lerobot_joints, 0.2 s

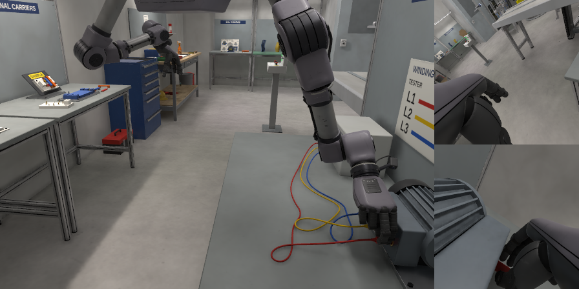R joints -48 36 69 14 -65 163, -141 -655 921, -11 -18 -98, -89 -42 18, 15, tips 16 31 124, 22 61 125, 5 61 124, -12 43 56, -28 40 51. L joints -25 28 138 13 -73 22, 347 330 1164, 0 0 -100, -100 0 0, 96, tips 15 12 123, 26 -105 124, 5 -106 125, -16 -106 122, -40 -102 103. Torso joints 740. Base. Camera -858 -628 1371, 81 47 -35, 51 -86 1
{"right_j1.pos": -48.2, "right_j2.pos": 35.8, "right_j3.pos": 69.0, "right_j4.pos": 13.8, "right_j5.pos": -64.6, "right_j6.pos": 163.0, "right_grip.pos": 16, "right_thumb_x.pos": 15.5, "right_thumb_y.pos": 31.1, "right_thumb_z.pos": 123.8, "right_index_x.pos": 21.7, "right_index_y.pos": 61.4, "right_index_z.pos": 124.9, "right_middle_x.pos": 5.0, "right_middle_y.pos": 61.2, "right_middle_z.pos": 124.1, "right_ring_x.pos": -11.8, "right_ring_y.pos": 42.7, "right_ring_z.pos": 55.8, "right_little_x.pos": -27.8, "right_little_y.pos": 40.3, "right_little_z.pos": 50.9, "left_j1.pos": -25.1, "left_j2.pos": 28.3, "left_j3.pos": 138.1, "left_j4.pos": 13.4, "left_j5.pos": -73.5, "left_j6.pos": 21.6, "left_grip.pos": 100, "left_thumb_x.pos": 15.0, "left_thumb_y.pos": 12.0, "left_thumb_z.pos": 123.1, "left_index_x.pos": 25.9, "left_index_y.pos": -105.4, "left_index_z.pos": 124.4, "left_middle_x.pos": 5.0, "left_middle_y.pos": -106.2, "left_middle_z.pos": 125.3, "left_ring_x.pos": -16.1, "left_ring_y.pos": -106.3, "left_ring_z.pos": 121.7, "left_little_x.pos": -39.7, "left_little_y.pos": -102.0, "left_little_z.pos": 103.2, "t1.pos": 740.0, "forward.pos": 0.0, "left.pos": 0.0, "turn_left.pos": 0.0}

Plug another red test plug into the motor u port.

{"right_j1.pos": -54.3, "right_j2.pos": 38.2, "right_j3.pos": 77.9, "right_j4.pos": 15.5, "right_j5.pos": -67.8, "right_j6.pos": 167.1, "right_grip.pos": 26, "right_thumb_x.pos": 15.6, "right_thumb_y.pos": 25.4, "right_thumb_z.pos": 124.1, "right_index_x.pos": 22.7, "right_index_y.pos": 65.8, "right_index_z.pos": 125.0, "right_middle_x.pos": 5.0, "right_middle_y.pos": 66.2, "right_middle_z.pos": 125.1, "right_ring_x.pos": -11.8, "right_ring_y.pos": 40.7, "right_ring_z.pos": 61.8, "right_little_x.pos": -27.8, "right_little_y.pos": 39.3, "right_little_z.pos": 54.9, "left_j1.pos": -25.1, "left_j2.pos": 28.2, "left_j3.pos": 138.0, "left_j4.pos": 13.3, "left_j5.pos": -73.5, "left_j6.pos": 21.5, "left_grip.pos": 100, "left_thumb_x.pos": 15.0, "left_thumb_y.pos": 11.9, "left_thumb_z.pos": 123.1, "left_index_x.pos": 25.9, "left_index_y.pos": -105.4, "left_index_z.pos": 124.4, "left_middle_x.pos": 5.0, "left_middle_y.pos": -106.2, "left_middle_z.pos": 125.3, "left_ring_x.pos": -16.1, "left_ring_y.pos": -106.3, "left_ring_z.pos": 121.7, "left_little_x.pos": -39.7, "left_little_y.pos": -102.0, "left_little_z.pos": 103.2, "t1.pos": 740.1, "forward.pos": 0.1, "left.pos": -0.1, "turn_left.pos": 0.0}
